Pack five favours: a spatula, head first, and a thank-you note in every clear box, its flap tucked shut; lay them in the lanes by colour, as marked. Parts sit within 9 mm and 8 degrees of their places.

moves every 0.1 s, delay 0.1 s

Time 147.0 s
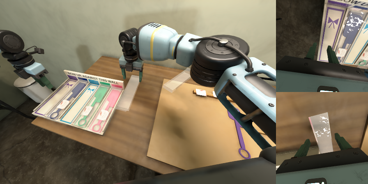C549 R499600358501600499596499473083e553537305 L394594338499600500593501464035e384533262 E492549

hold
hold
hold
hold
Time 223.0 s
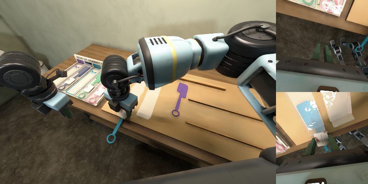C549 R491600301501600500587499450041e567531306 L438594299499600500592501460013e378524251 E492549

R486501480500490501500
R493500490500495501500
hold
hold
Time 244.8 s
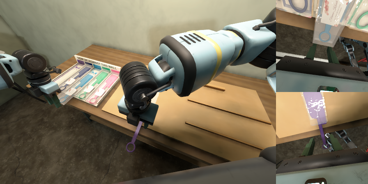C549 R507596290502600502592499461051e580523304 L406606319491598481591501458035e383533260 E492549

R501500501500501500500
R507500509500505500500 L502500504
R514501520500511500500e516498497 L504500508501500500500
R522502532500517500500 L506501514504500499500e505499505
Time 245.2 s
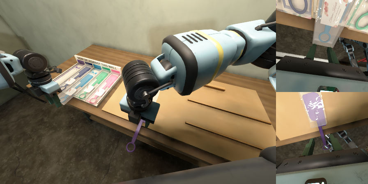C549 R509596293502600502590499456051e581523304 L407606320491598481591501459035e384533261 E492549

R527501539500522501500 L508501518507500497500e505498506
R530501543500524501500 L509500521508500496500
R530502544500524500503 L509501521508500496500
R530502544500524500500 L507501518507500497500
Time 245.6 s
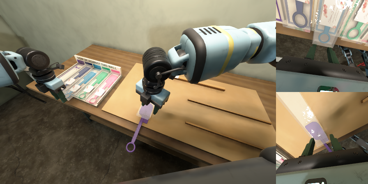C549 R520597310501600501572500430052e593523301 L411607328495599490591501459035e385533263 E492549

R530502543500524500500 L506500515506500498500
R531502543500524500500 L505500512505500498500
R530502543500524500500 L504500508504500498500
R530501544500525501500e510502496 L500496500
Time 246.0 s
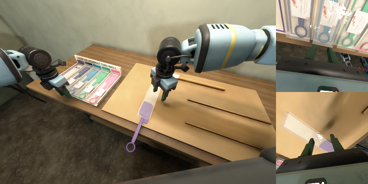C549 R534597328502600500542499409054e602526299 L413607334498600498591501459035e386534264 E492549

R530501544501525501500 L497489492
R530501544501524500500 L496479491
R530502543500524500500 L498473495
R530502544500524500500 L499476497e499487496
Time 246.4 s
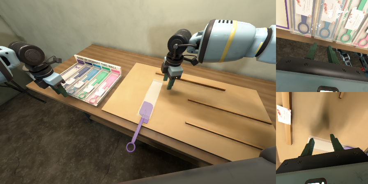C549 R547598347501600500507500400054e604528298 L412600332499600500591501459035e384532261 E492549

R530502544500524500503 L499482498
R529501543501523500500 L499490499500500500500
R527502540501522500500
R521501532500517500500
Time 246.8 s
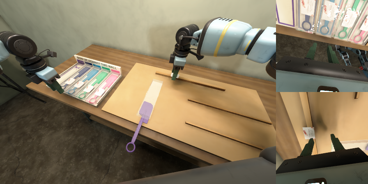C549 R560598365500600500472500404057e601532300 L412594331499600500591501459035e383528260 E492549

R514502522500512500500
R507501511501507500500
R502500503
hold
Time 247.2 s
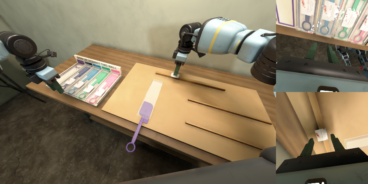C549 R565599373500600499457500410057e595535303 L412594331499600500591501459035e383528259 E492549

hold
R500509501500499500495
R500517501500499500491
R500520500
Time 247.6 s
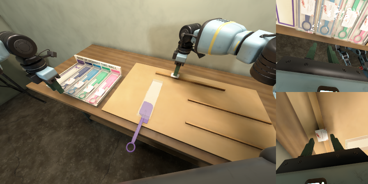C549 R565601373500600500457500409048e594535303 L412594331499600500591501459035e383528260 E492549

R500517500
R500512500
R500506500500500500491
R500502500
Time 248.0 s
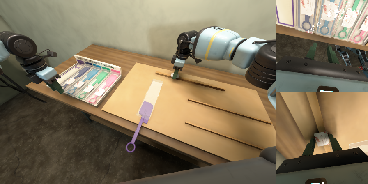C549 R565607373500600500458500409042e594539303 L412594331499600500591501459035e383528260 E492549

R500499500 L501500499
R499489500 L505500495
R497478497500499500500 L510500491500500500497
R490475485500492500500e513480493 L513500488
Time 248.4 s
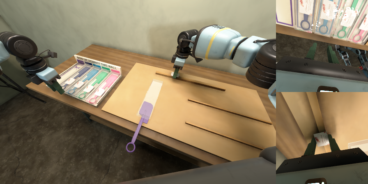C549 R565604373500600500458500409041e594538303 L413594330499600500591501459035e383528259 E492549

R481480471500485500500e519479492 L515501486
R475490462500480500500e519484491 L518501484
R471497458500478500500 L521501482500500500496
R470502456500477500500 L523501481
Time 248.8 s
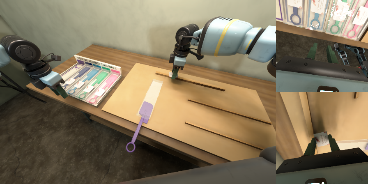C549 R556598361500600500480500402041e601531300 L420594323499600500591501459028e382527257 E492549

R469502455500476500500 L524501480500499500497
R470502455499476500500 L523501480
R470502456499476500500 L523500480e501494499
R470502456499477500500 L523501480
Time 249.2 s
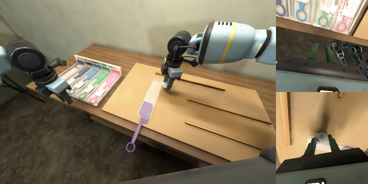C549 R543599341501600500515500401041e605529298 L430595315499600501591501460025e381527256 E492549

R469502455500477500500e493495502 L524501480499500500495
R469502456500477500500e490493503 L523501480
R470502456499477500500 L523500480
R470502456499477500500 L523501480
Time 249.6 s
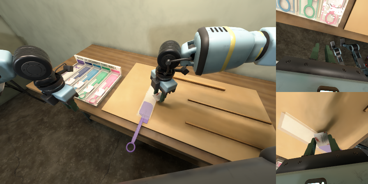C549 R530600323501600500548500412041e602527299 L440595306499600500591501460020e382525257 E492549

R470503455499476500500 L524501480500500499496
R470502456500476500500 L522501481
R470502456500477500500e471497507 L521501482
R470502457499478500500e469497507 L518501484
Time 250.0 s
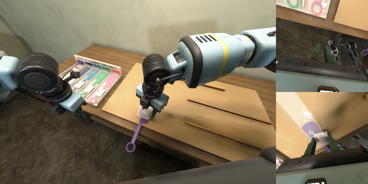C549 R517601303501600500576500434041e593526302 L450595297500600500592501460016e384524259 E492549

R473502460499479500500e467497505 L515500487500500500497
R478502467499483501500 L513501489
R485501477499488500500 L510501491e505497504
R492499488500493500500 L506499496
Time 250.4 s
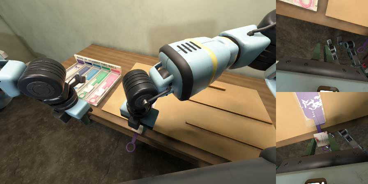C549 R507601288501600500591499458041e580524304 L456595292500600500591501460013e387522261 E492549

L502500499
R500501500
L500500500
R500501501
R501508504501500500500
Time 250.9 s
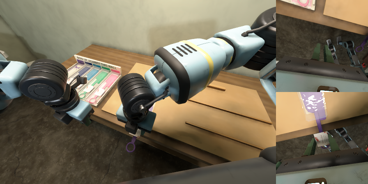C549 R505601286501600500592499461041e577524304 L457595291500600500591500460013e388522262 E492549

R502515506503500499500
R502518505
R501517502
R500512501
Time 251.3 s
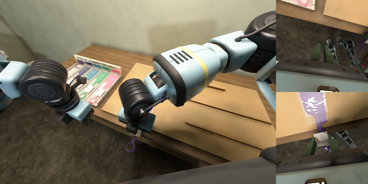C549 R506607288502600502592499461041e576528305 L457595291500600500591500460013e388522262 E492549

R500506500500500500506
R500502500
hold
hold
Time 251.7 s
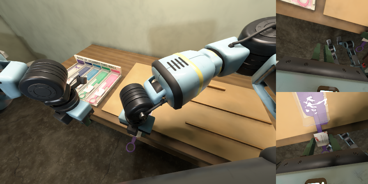C549 R506610288502600502592499461047e575529305 L457595291500600500591500460013e388522262 E492549

hold
hold
hold
R500500499
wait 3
R500487500 L504501497
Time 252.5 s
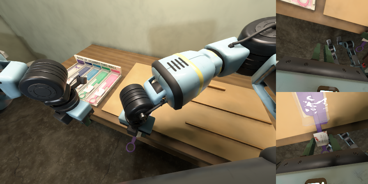C549 R506610287502600502592499461047e575529305 L457595291500600500591500460013e387522262 E492549

R501475502501500500500 L508501494
R505470514502500499500 L510501492
R511473527504500498497 L510502492
R517483540506500498500e519486494 L512503491
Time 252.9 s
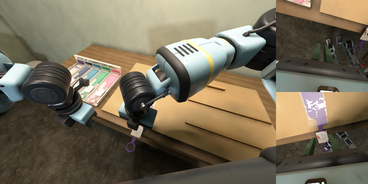C549 R508598293503600506592499461046e580523304 L461596288500600500591500460013e390521264 E492549

R520495548508500497497 L515503489
R522501553508501496500 L517503487
R522502553508500496500 L517503486
R522502553508500497500 L517503486
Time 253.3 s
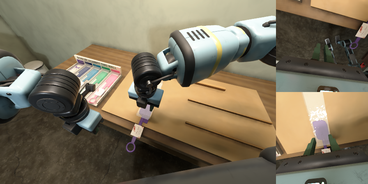C549 R516597312507599515592499461043e585521302 L467597283500600501591500460013e393521267 E492549

R522502552509500497497e509500498 L517503486
R522502552509500496500 L517503487
R522501553509500496500 L517503487
R522501552508500497500 L516504487
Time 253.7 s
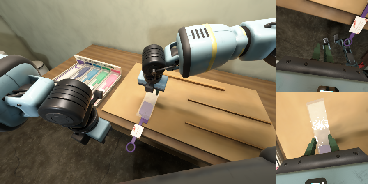C549 R526598335512596527592499461040e590522302 L474599278500600501591500460013e399521271 E492549

R522501552508500497497 L514503488e515496508
R521501550508500497500 L512502491
R519501547508500497500e496503502 L509501493
R515500539507500497500e497502501 L508501493
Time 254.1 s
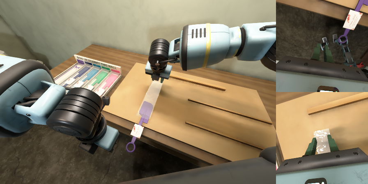C549 R536599359517591539592499461037e591525302 L480599272500600500591500460013e407519276 E492549

R511500527505500498500e498503501 L507502494
R506501514 L505502496
hold
hold
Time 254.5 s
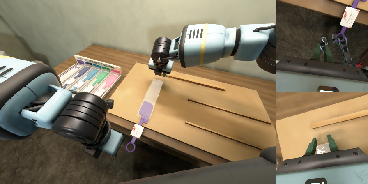C549 R539599366519589542592499461037e590526302 L482600271500600500591500460013e409519277 E492549

hold
hold
hold
R500508500 L519504491
R499516500 L537510482
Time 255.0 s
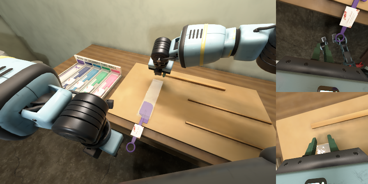C549 R539599366519589542592499461037e590526303 L482600271500600500591500460013e409519277 E492549

R500519499 L537518484
R500516498 L526522492
R498509497 L513518500
R497505496 L505511504
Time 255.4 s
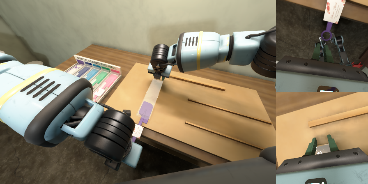C549 R539606366519589542592499461037e589530303 L496607265500600500591500460013e425524285 E492549

R498502495 L502505506501500499500
R498501495 L502501506503500498500
R498500495 L503499508506500497500
R497500493 L504499510509500496500
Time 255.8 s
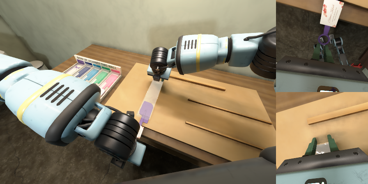C549 R538607364519589542592499461037e590530303 L498610267502600502591499460013e427526286 E492549

R497500491 L506500513511500496500
R496500490 L507500516513500495500
R496500489 L507500518515500494500e504497500
R495500488 L507500518516500493500e505499500
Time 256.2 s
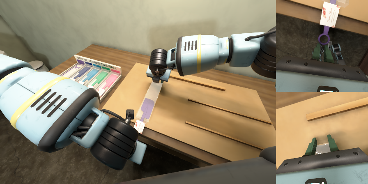C549 R537607360519589543592499461037e590529303 L500610273509598520591500459013e428525285 E492549

R495500488 L507500518516500493500
R495501488 L508500519515500494500
R495501488 L508499519515500494500
R495501489 L507499517514500494500
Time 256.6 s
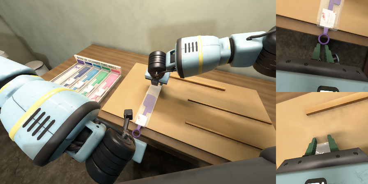C549 R535606355519589543592500461037e590529303 L503609280518590539591500459013e429526286 E492549

R495501490 L506499514512500494500
R496500492 L505500513511500495500
R497501494 L504500510508500497500
R498501496 L502500505504500499500
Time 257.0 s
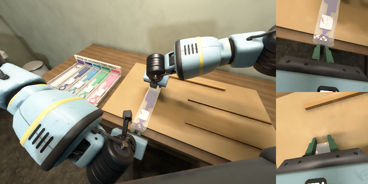C549 R533607351519589542592499461037e589528303 L507609287526579556591499459013e431531287 E492549

Re499500500 L498498495496500502500e501492499
L494496486488500505500e498484496
L492490482483500507500e496476493
L492484483482500508500
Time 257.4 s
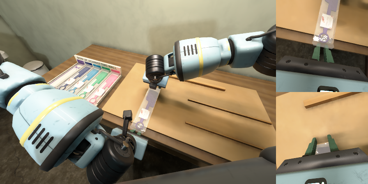C549 R532607350519589543592499461037e589528303 L506608285523583551591499459013e430528287 E492549

L495478490482500508500
R500499500 L499476498483500507500
L503481506483500507500
L505489510485500506500
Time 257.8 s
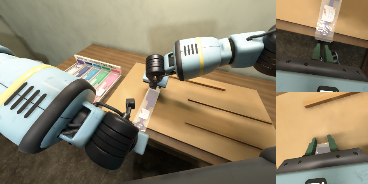C549 R532606350519589542592499461037e589528303 L503600281512595529591500459013e427517283 E492549

L506498512490500504500e508500502
L505505511495500502500
L502513505497500501500
L500519499497500501500
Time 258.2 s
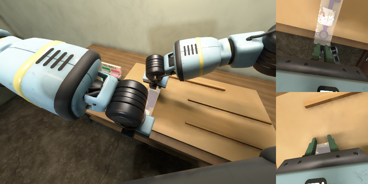C549 R532607350519589542592499461037e589528303 L505598285506599514591500459013e429517283 E492549

L499520498497500501500
L499519500497499501500
R500500499 L500517500497500501500
R499500497 L500513499498500501500
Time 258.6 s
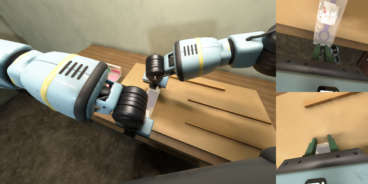C549 R532607350519589542592499461037e589528303 L505606285504600509592500460013e431523285 E492549

R498500494 L500507500
R496500490
R495500489 L500500500500500500500
R494501488
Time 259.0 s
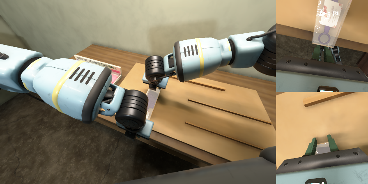C549 R532607348519588543592499461037e589528303 L505610284503600506592500460013e432525286 E492549

R494502489 L501499504
R495502490
hold
hold
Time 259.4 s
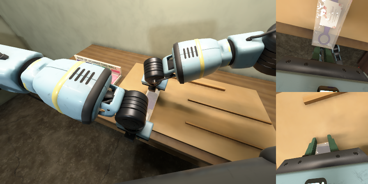C549 R531606346519588544592500461037e589528303 L505610283502600505591500459013e432525286 E492549

hold
R499500499 L499497498501499499500
R501497504 L496494491500499500514
R503488506e503491497 L496488490499500501500e499488497
R504479503499500500509 L499482496498500501531
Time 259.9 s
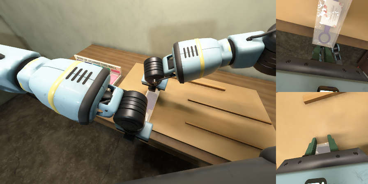C549 R531605347519589543592499461037e589526303 L504608281502600504592500460026e431523286 E492549

R511471497497500501500 L503480506498500501500
R519469493493500503517 L506483515498500501530
R528473491490500505500 L509486521498500501500
R533479488488500505510 L510489523498500500520
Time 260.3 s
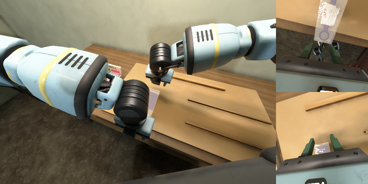C549 R536595346517591538592499461060e595521300 L505602284501600502592500460064e431521285 E492549

R529486489489500504500 L509493521
R520490492492500503500 L507496517
R509495495 L504498510
R503498498
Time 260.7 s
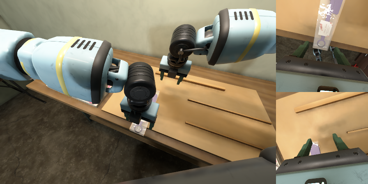C549 R547588342511596524592500461070e609520294 L509598292500600500592500460084e434522286 E492549

R500500500
hold
hold
hold
hold
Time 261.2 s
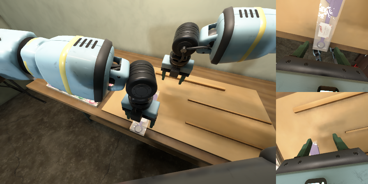C549 R548588341511597524592499461070e609520293 L509598293500600500592500460084e434522286 E492549

R500501501
hold
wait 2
L500511501500500500493
L500521501500500500488e506509503
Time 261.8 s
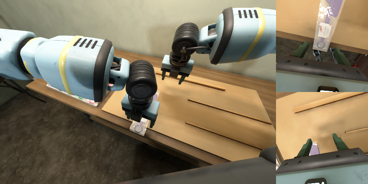C549 R548588341511597524592499461070e609520294 L509598293500600500592500460084e434522286 E492549

R500500500 L500524501
L500520501
L500513500
L500506500
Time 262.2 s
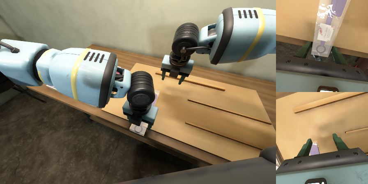C549 R548588341511597524592499461070e609520294 L509608293501600500592499460072e436527287 E492549

hold
L500501500
L500500500500501500487
hold
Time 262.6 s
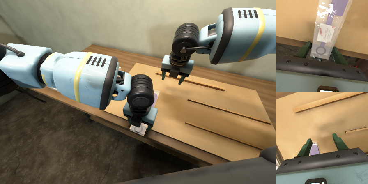C549 R548588341511597524592499461070e609520294 L509609293501600500592499460072e436527287 E492549

hold
hold
L500499501
L500491500
L500482500
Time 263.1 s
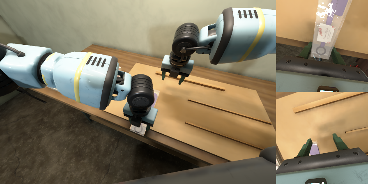C549 R548588341511597524592499461070e609520294 L509609293501600500591499459061e436527287 E492549

L500473500
L500468500e498482495
L500472500e498483495
L500480500e499487496
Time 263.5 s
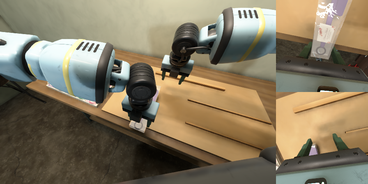C549 R548588341511597524592499461070e609520294 L509598294500600500591500459061e434522286 E492549

L500490500e499494498
hold
hold
hold
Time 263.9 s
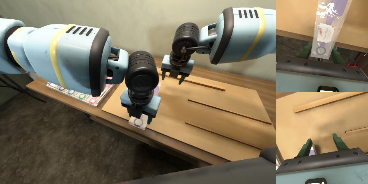C549 R548588341511597524592499461070e609520294 L509593293500600500591500459061e434518285 E492549

L489500505
L476500510
L462501515
L454501517
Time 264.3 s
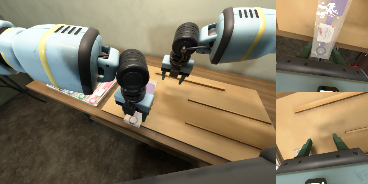C549 R548588341511597524592499461070e609520293 L502593296500600500591500459061e429519284 E492549

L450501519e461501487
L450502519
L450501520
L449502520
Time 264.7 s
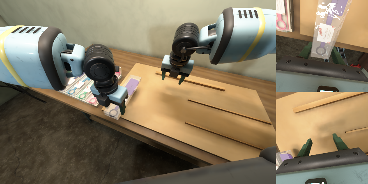C549 R548588341511597524592500461070e609520294 L481594305500600500591500459061e412520279 E492549

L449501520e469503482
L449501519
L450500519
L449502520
